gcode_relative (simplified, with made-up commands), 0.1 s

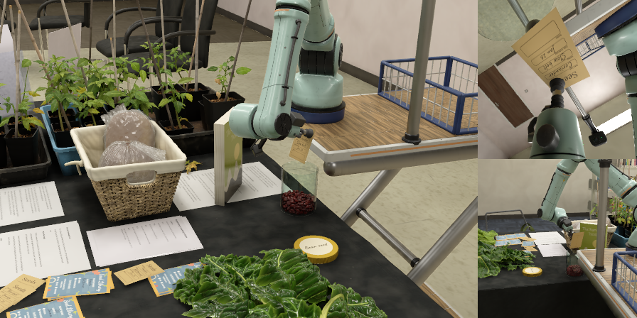R 413 231 211, -89 -30 -35, 18 -93 33, 0. Camera 996 1488 705, -28 -88 -38, -95 30 1

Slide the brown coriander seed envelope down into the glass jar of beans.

G91 G1 X-0.8 Y0.2 Z-0.1 A0.1 B0.2 C-0.1 S0.0
